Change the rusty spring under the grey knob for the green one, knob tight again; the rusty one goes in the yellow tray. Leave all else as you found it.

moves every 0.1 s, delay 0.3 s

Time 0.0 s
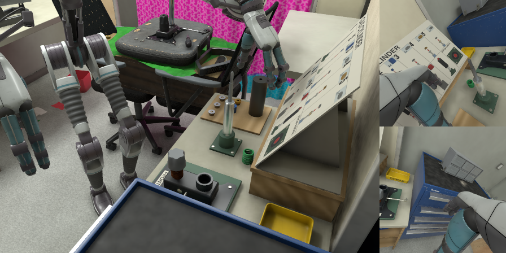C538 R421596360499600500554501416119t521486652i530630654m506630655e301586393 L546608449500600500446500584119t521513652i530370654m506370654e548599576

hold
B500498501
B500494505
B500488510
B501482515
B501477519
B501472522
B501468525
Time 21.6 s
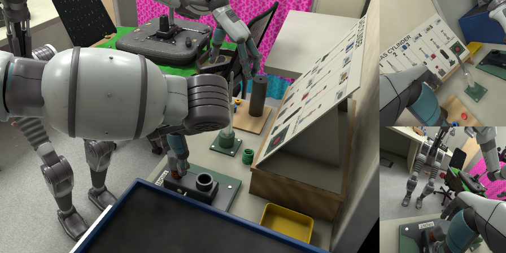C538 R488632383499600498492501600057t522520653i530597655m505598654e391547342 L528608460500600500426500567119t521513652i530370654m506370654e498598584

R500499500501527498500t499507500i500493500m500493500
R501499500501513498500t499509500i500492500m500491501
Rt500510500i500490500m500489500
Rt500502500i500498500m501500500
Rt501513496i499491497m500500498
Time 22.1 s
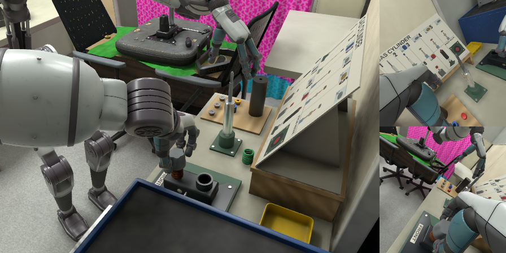C538 R488631383499600499551501586045t521525653i530590655m505591654e375542335 L528608461500600500426500567119t521513652i530370654m506370654e498598584

R500501500500501500500t502526492i499483495m501496497
Rt503530491i499479494m500493497
R501499500500500500500t503531491i499477494m500491498
hold
R501499500500499500500
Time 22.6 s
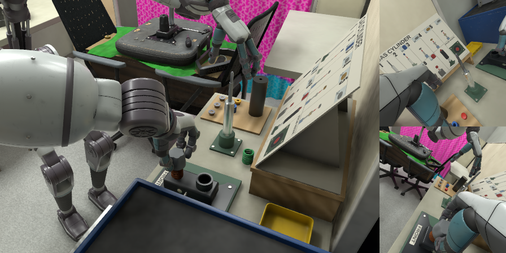C538 R488631383500600500553500585037t521530652i530588654m506586653e374542335 L528608460500600500426500567119t521513652i530370654m506370654e498598584

R501500500500491500500
R501500500500479500500
R501500500499464500500e529512511
R501500500499452500500
R501501500499445500500
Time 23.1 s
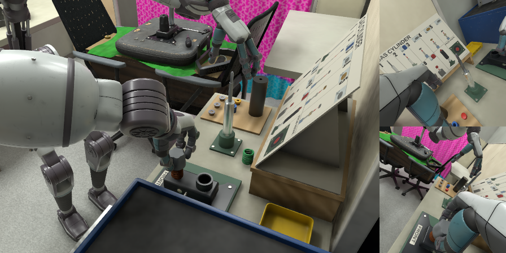C538 R488631383500600500540500591036t521530653i530587655m505585653e377544336 L528608460500600500426500567119t521513652i530370654m506370654e498598584

R501501500499443501500
R501501501499443501500e552497530
R500501501499444501500
R500502501498444501500
R500502501498443500500
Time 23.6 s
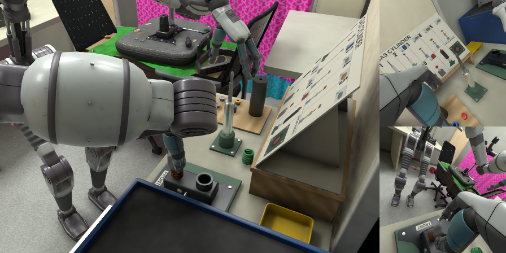C538 R488631383501600501458500591036t521530653i530587655m505585653e401548347 L528608460500600500426500567119t521513652i530370654m506370654e498598584

R500502501498443500500e528485521
R499502501498443500500
R499502501498444500500
R499502501498444500500
R499502501498443500500e500475501
